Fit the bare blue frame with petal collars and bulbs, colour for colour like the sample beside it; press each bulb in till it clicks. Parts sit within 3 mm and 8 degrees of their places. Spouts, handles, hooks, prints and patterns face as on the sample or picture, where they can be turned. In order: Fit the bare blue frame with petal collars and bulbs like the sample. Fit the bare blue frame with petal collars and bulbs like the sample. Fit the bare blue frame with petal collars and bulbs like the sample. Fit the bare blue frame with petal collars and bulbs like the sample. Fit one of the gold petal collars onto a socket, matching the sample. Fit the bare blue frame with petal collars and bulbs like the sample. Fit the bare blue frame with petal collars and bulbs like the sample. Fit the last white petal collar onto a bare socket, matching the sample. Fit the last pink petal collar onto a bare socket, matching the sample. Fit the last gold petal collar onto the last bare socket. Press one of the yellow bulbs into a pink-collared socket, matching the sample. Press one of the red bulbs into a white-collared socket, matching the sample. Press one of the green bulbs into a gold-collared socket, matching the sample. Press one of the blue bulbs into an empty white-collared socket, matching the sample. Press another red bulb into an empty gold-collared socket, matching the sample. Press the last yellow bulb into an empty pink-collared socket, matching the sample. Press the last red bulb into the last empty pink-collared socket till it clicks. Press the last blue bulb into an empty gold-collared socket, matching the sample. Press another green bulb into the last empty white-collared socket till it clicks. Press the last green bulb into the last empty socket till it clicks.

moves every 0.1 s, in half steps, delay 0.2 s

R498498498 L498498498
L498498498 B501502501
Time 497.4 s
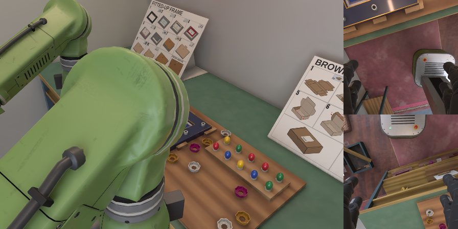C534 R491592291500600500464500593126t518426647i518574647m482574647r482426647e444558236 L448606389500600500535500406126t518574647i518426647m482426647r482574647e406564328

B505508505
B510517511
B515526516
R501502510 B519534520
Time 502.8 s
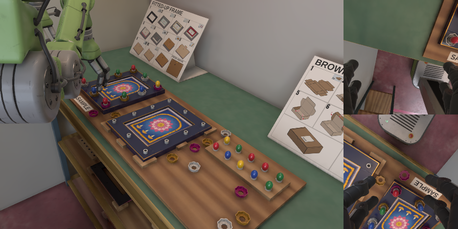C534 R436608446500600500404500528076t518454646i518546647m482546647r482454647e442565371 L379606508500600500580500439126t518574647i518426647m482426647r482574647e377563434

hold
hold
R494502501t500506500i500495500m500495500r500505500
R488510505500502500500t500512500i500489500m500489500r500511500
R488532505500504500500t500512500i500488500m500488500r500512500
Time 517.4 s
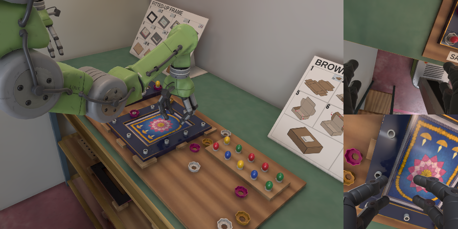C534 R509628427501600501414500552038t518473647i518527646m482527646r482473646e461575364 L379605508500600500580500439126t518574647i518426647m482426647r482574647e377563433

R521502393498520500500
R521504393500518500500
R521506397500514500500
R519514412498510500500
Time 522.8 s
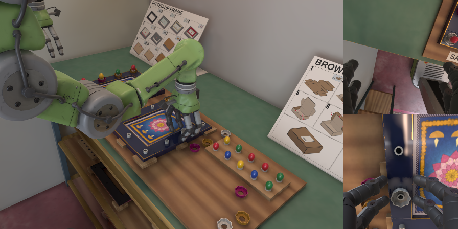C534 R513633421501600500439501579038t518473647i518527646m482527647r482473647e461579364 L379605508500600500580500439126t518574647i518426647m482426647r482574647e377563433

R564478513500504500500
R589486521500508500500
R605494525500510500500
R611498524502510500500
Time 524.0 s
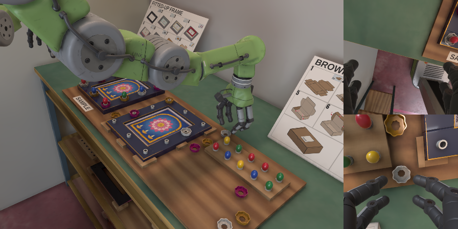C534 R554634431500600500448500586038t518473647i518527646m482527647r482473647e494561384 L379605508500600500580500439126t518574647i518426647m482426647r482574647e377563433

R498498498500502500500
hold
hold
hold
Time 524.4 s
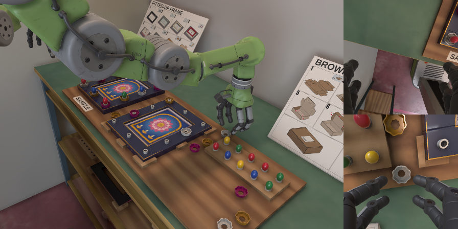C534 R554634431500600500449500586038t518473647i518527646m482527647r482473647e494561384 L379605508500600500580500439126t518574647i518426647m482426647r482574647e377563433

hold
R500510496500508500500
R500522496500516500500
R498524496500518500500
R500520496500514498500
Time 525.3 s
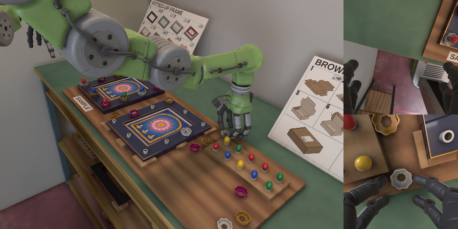C534 R555640431500600499460501592038t518473647i518527646m482527647r482473647e495561384 L379605508500600500580500439126t518574647i518426647m482426647r482574647e377563433

R498498498
Rt500504500i500496500m500496500r500504500
Rt500501500i500499500m500498500r500502500
Rt500502500i500499500r500502500
Rt500501500i500499500m500498500r500502500
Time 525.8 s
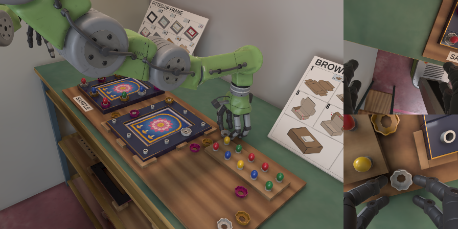C534 R554640431500600499460501591035t518475647i518526646m482525647r482474647e495561384 L379605508500600500580500439126t518574647i518426647m482426647r482574647e377563433

hold
Ri500499500m500499500r500501500
Rt500501500i500499500m500499500r500502500
Rr500501500
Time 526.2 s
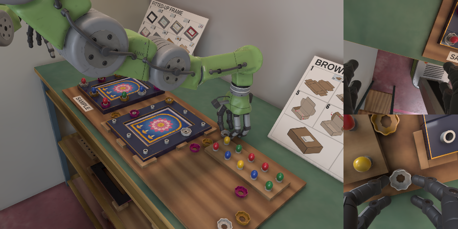C534 R554640431500600500460501591033t518476646i518524646m482523646r482476647e495561384 L379605508500600500580500439126t518574647i518426647m482426647r482574647e377563433

Rm500498500r500502500
Rt500501500i500499500
R498496498
R498494498t500501500
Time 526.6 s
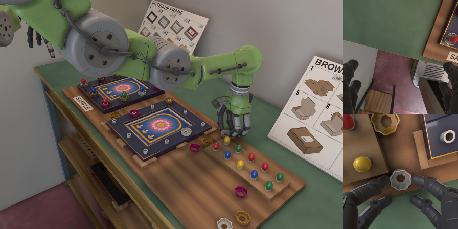C534 R554640431500600499460501591031t518476646i518524646m482522646r482478647e495561384 L379605508500600500580500439126t518574647i518426647m482426647r482574647e377563433

R498484498t500501500i500499500
R496468500500498500500i500499500
R483454510500490500500t500501500
R459446529500480500500i500499500
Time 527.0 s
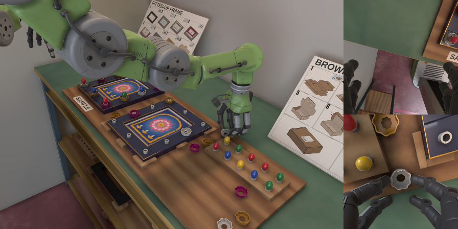C534 R554637431500600500459501591030t518477647i518523646m482521646r482478647e494562384 L379605508500600500580500439126t518574647i518426647m482426647r482574647e377563433

R437454547500472500500
R422472557500466500500
R414488561500460502500
R414496563500460502500
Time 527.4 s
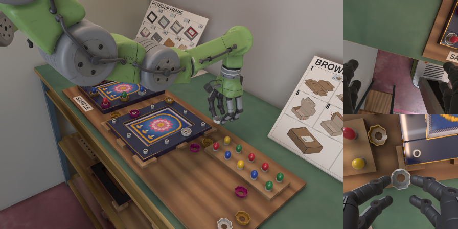C534 R542628440501600500442501582029t518478647i518523646m482521646r482478647e487563386 L379605508500600500580500439126t518574647i518426647m482426647r482574647e377563433

R418500561500464500500
R425504554500472500500
R442506540500480502500
R462508524500488502500
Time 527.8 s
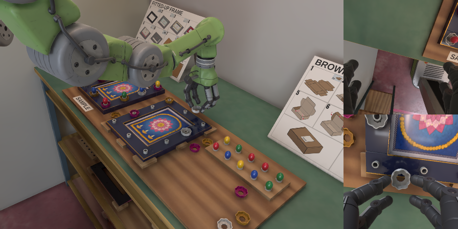C534 R525628453501600499423501564029t518478647i518523646m482521646r482478647e479564391 L379605508500600500580500439126t518574647i518426647m482426647r482574647e377563433

R479508510
hold
R500498498502500500500
hold
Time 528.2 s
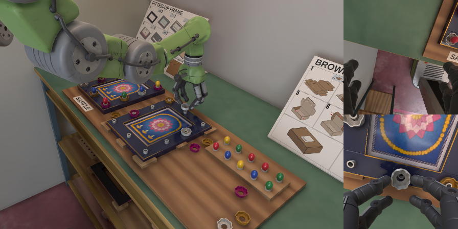C534 R519630457500600499420501560029t518478647i518523646m482521646r482478647e477564393 L379605508500600500580500439126t518574647i518426647m482426647r482574647e377563433

hold
R500508498
R500516500
R500518500
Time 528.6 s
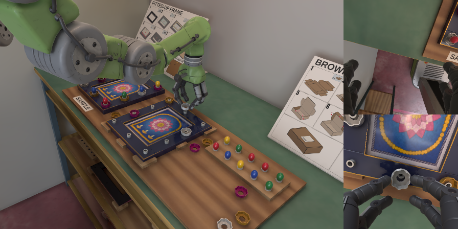C534 R519630457500600500420500560029t518478647i518523646m482521646r482478647e477564393 L379605508500600500580500439126t518574647i518426647m482426647r482574647e377563433

R500514498500502500500
R500510496
R500508498
R500506498t500499500i500501500m500502500r500499500
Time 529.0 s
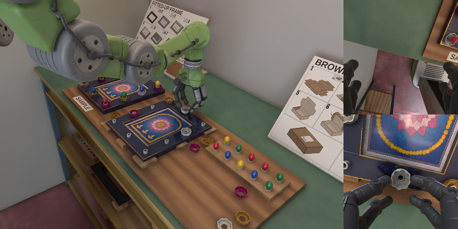C534 R520634458500600500420500560029t518478647i518523646m482521646r482478647e477565393 L379605508500600500580500439126t518574647i518426647m482426647r482574647e377563433

R500504496t500496500i500503500m500504500r500496500
Rt500495500i500504500m500505500r500495500
Rm500504500r500495500
hold
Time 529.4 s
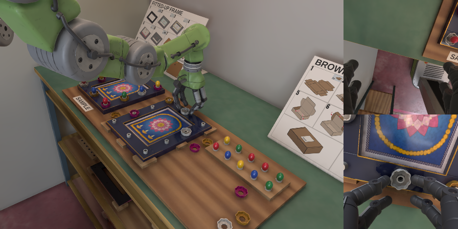C534 R520635457500600500420500560034t518475647i518525646m482524646r482476647e477565393 L379605508500600500580500439126t518574647i518426647m482426647r482574647e377563433

hold
R500496498m500501500
R500492498
R498480498500498500500
R491472495500496502500
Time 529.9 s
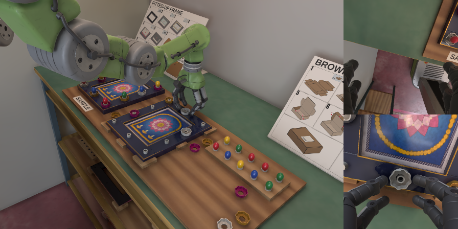C534 R520635458500600500420500560038t518473647i518527646m482527647r482473647e477565393 L379605508500600500580500439126t518574647i518426647m482426647r482574647e377563433

R465472490496490504500
R438478486491484507500
R422484486485476508500
R418490485481470510500
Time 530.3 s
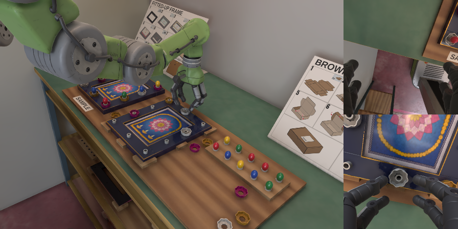C534 R515630457498600498417500556038t518473647i518527646m482527647r482473647e474565392 L379605508500600500580500439126t518574647i518426647m482426647r482574647e377563433

R422494486479466510500
R428496488479466510500
R432496489479466508500
R434496489479466506500
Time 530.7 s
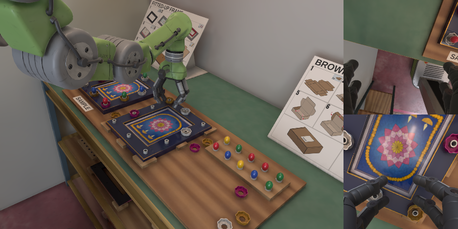C534 R498628454494599484407501537038t518473647i518527646m482527647r482473647e468563394 L379605508500600500580500439126t518574647i518426647m482426647r482574647e377563433

R434496489479466506500
R432496489478466504500
R432496489478468502500
R430496489478468500500
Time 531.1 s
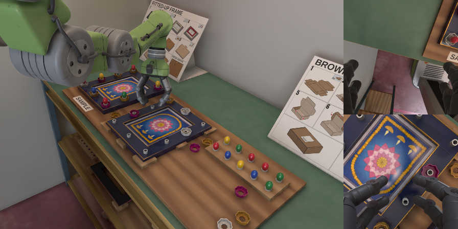C534 R484627451496594467401500512038t518473647i518527646m482527647r482473647e461559399 L379605508500600500580500439126t518574647i518426647m482426647r482574647e377563433

R424500488478466500500
R418502489478468498500
R420510488482472498500
R430518489486478498500
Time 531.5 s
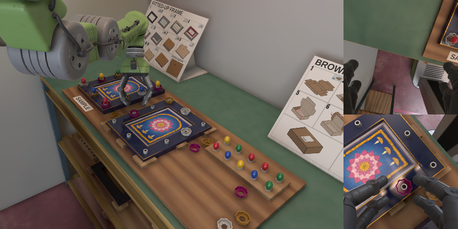C534 R469627449506588453401500487038t518473647i518527646m482527647r482473647e452554405 L379605508500600500580500439126t518574647i518426647m482426647r482574647e377563433

R453522491492486499500
R475522493496492498500
R491514495
hold
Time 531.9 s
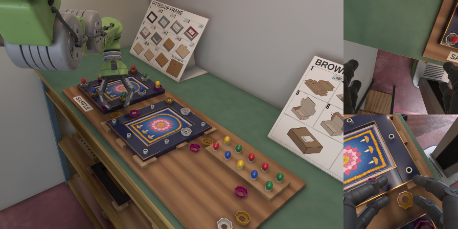C534 R456631447515583446404500473038t518473647i518527646m482527647r482473647e445555408 L379605508500600500580500439126t518574647i518426647m482426647r482574647e377563433

hold
hold
R500510498496490500500
R500520500492482499500
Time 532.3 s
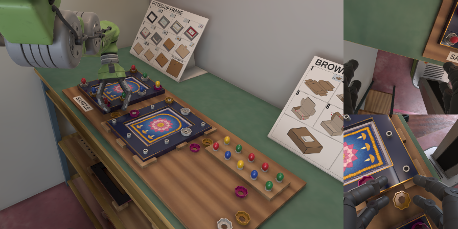C534 R456632447516582446404500472038t518473647i518527646m482527647r482473647e445555408 L379605508500600500580500439126t518574647i518426647m482426647r482574647e377563433

R500522500492482497500
R500520500494486497500t500503500i500498500m500497500r500503500
R500514498t500501500i500499500m500498500r500502500
R500506498t500501500i500499500
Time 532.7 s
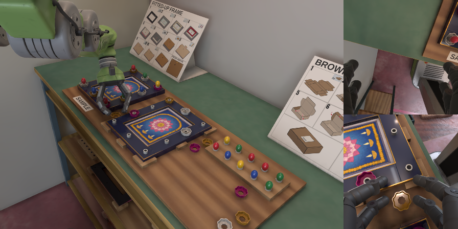C534 R456636448523579443407500462038t518473647i518527646m482527647r482473647e443555413 L379605508500600500580500439126t518574647i518426647m482426647r482574647e377563433

R500502496t500503500i500497500m500497500r500503500
Rt500501500i500499500m500498500r500502500
R500496496t500501500i500499500
R500490496500498500500t500501500i500499500m500498500r500502500
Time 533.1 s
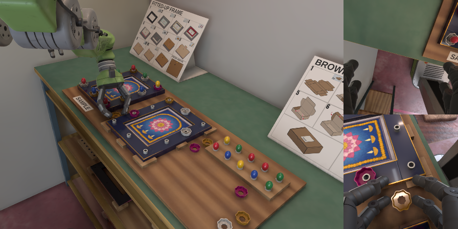C534 R456637448525579443408500460033t518476647i518525646m482525647r482475647e443555413 L379605508500600500580500439126t518574647i518426647m482426647r482574647e377563433

R502478496
R506466497500496500500e500502486
R522454502500488500500m500499500r500501500
R543450509500478500500t500501500i500499500m500498500r500502500e511492489
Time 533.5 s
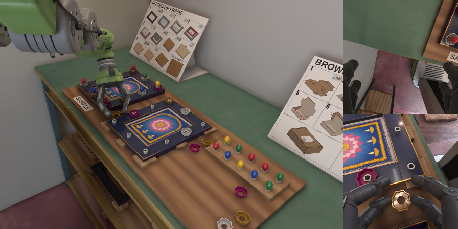C534 R456635448525579443409500459030t518477646i518524646m482523647r482477647e443555411 L379606508500600500580500439126t518574647i518426647m482426647r482574647e377563433

R564460515500472500500m500499500r500501500e515490494 Le500502502
R577476520500466500500
R583490521500464500500
R583498521500466500500
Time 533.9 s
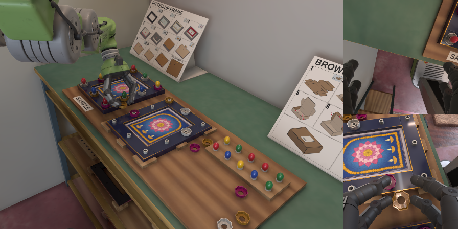C534 R467626451534579449417500445029t518478646i518523646m482522647r482478647e446553409 L379605508500600500580500439126t518574647i518426647m482426647r482574647e377563433

R575502520500472498500
R564504517500478498500
R545506511502484500500
R527506505502492500500
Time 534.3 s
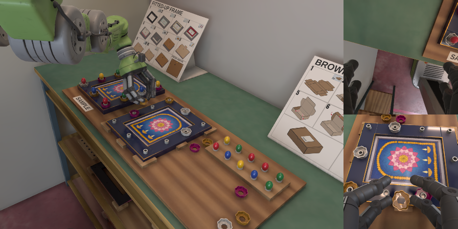C534 R484626456544579457431499427028t518478646i518523646m482522647r482478647e450554410 L379605508500600500580500439126t518574647i518426647m482426647r482574647e377563433

R510504501
hold
R500498496
hold
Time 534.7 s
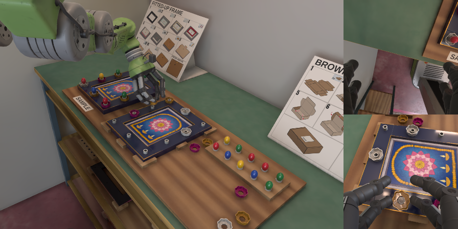C534 R489627458546579460435499424028t518478646i518523646m482522647r482478647e452555410 L379605508500600500580500439126t518574647i518426647m482426647r482574647e377563433

hold
hold
R500508496
R500516496500498500500
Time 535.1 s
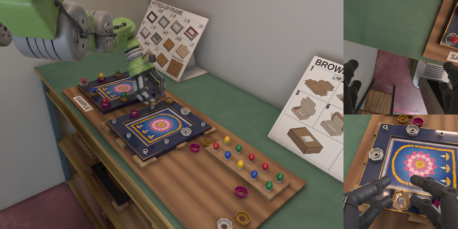C534 R489627458547579460435500424028t518478646i518523646m482522647r482478647e452555410 L379605508500600500580500439126t518574647i518426647m482426647r482574647e377563433

R500518498
R500514498
R500510496
R500508496t500497500i500503500m500503500r500497500
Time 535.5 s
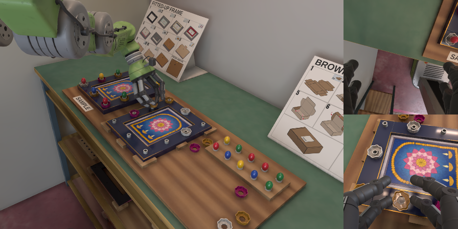C534 R489631458547579460436499423028t518478646i518523646m482522647r482478647e452556411 L379605508500600500580500439126t518574647i518426647m482426647r482574647e377563433

R500506496t500495500i500505500m500505500r500495500
R500504496t500495500
hold
hold
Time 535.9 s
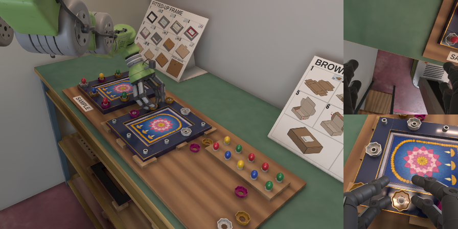C534 R489632458547579460436499423036t518474646i518526646m482526647r482474647e452556411 L379605508500600500580500439126t518574647i518426647m482426647r482574647e377563433

hold
R500496498r500498500
R500492496
R501482494r500499500
R505474489502502500500
R517472472502506502500r500501500
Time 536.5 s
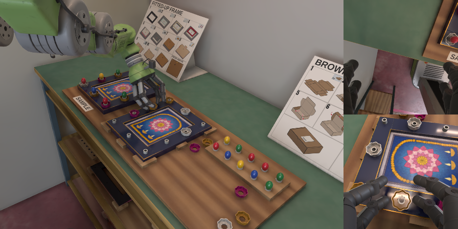C534 R489631458547579460436499423039t518473646i518527646m482527647r482472647e452556410 L379605508500600500580500439126t518574647i518426647m482426647r482574647e377563433

R531478448504512504500
R546486427507522505500
R555492414509530507500
R557496411509532509500
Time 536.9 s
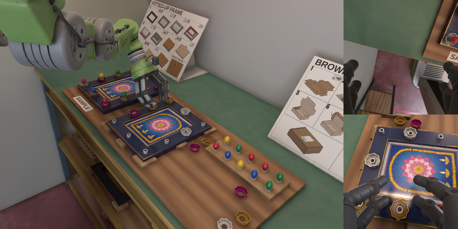C534 R494627451543581460431501428039t518473646i518527646m482527647r482473647e455560400 L379606508500600500580500439126t518574647i518426647m482426647r482574647e377563433

R553500416509534509500
R548500422511534509500
R544500427513534507500
R543500429513534507500
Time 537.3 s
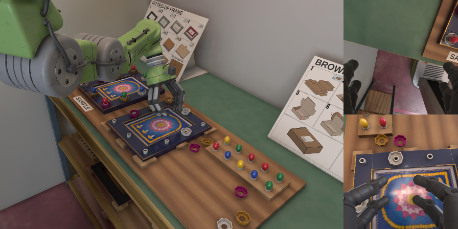C534 R505626433527587458416500446039t518473646i518527646m482527647r482473647e461564386 L379605508500600500580500439126t518574647i518426647m482426647r482574647e377563433

R541500431513534505500
R539500433513536505500
R537502436513536505500
R537500436512534503500
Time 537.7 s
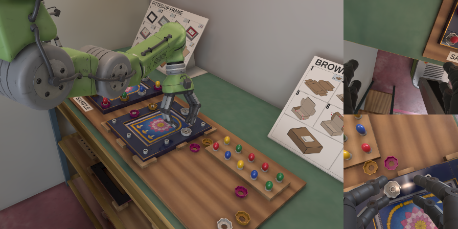C534 R514627419513592462405500469039t518473646i518527646m482527647r482473646e465567376 L379605508500600500580500439126t518574647i518426647m482426647r482574647e377563433

R535500436514534500500
R536500438514534500500
R536502438514534500500
R535502436514534499500
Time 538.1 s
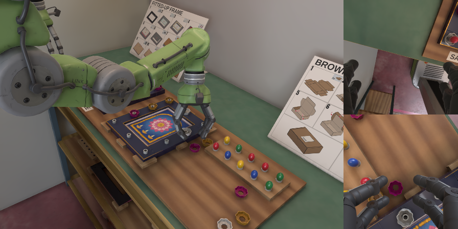C534 R521627406502596470400500495039t518473646i518527646m482527647r482473646e467570367 L379605508500600500580500439126t518574647i518426647m482426647r482574647e377563433

R535500436514534499500
R537500434514532497500
R539502431513534495500
R540502427513534495500
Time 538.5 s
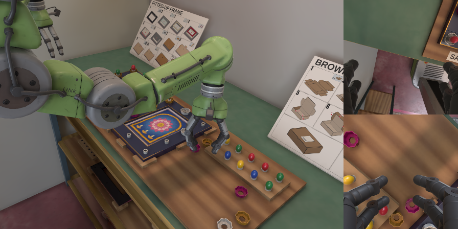C534 R529627393496598481402500520039t518473646i518527646m482527647r482473646e468572360 L379605508500600500580500439126t518574647i518426647m482426647r482574647e377563433

R542502425513534495500
R546504421513532495500
R548508418511530493500
R545514429509524493500
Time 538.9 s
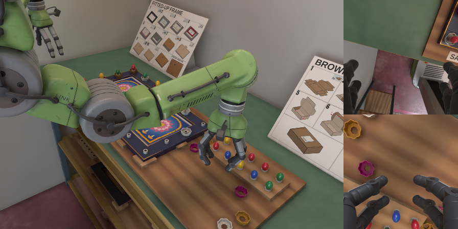C534 R538628378496600493410500544039t518473646i518527646m482527647r482473647e470575353 L379605508500600500580500439126t518574647i518426647m482426647r482574647e377563433

R534520444506518495500
R520522466502512496500
R508520483502506496500
R501512494
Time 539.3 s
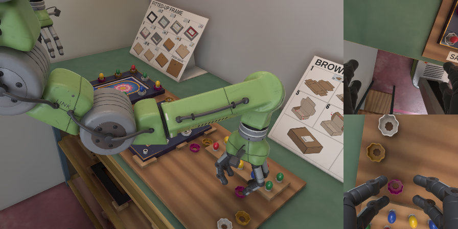C534 R547632365499600500418499558039t518473646i518527646m482527647r482473646e472577350 L379605508500600500580500439126t518574647i518426647m482426647r482574647e377563433

hold
hold
hold
hold
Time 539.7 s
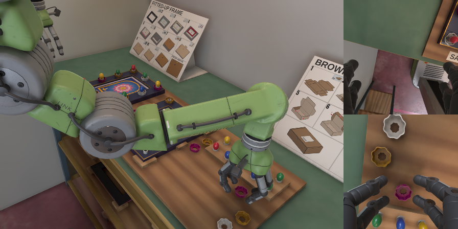C534 R548634363500600500419500559039t518473646i518527646m482527647r482473646e472578349 L379605508500600500580500439126t518574647i518426647m482426647r482574647e377563433

R498500500
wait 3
R498510502
R496520504
R496524502500502500500
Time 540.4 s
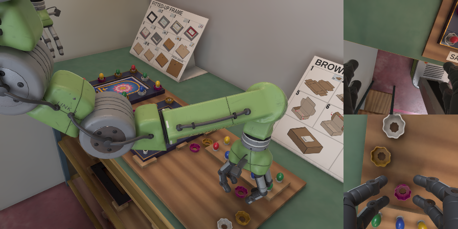C534 R548634364500600500419500559039t518473646i518527646m482527647r482473646e472578349 L379605508500600500580500439126t518574647i518426647m482426647r482574647e377563433

R498520500t500503500i500498500m500497500r500503500
R498514500t500505500i500496500m500495500r500505500
R498508498
Rt500501500i500500501m500499500r500501500
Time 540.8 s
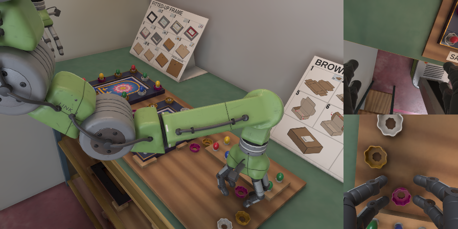C534 R548639364500600500420500560037t518474646i518527646m482526647r482474646e472579350 L379605508500600500580500439126t518574647i518426647m482426647r482574647e377563433

Rt500501500i500499500m500498500r500501500
R498496498
R498490500r500502500
R498478500t500501500i500498500
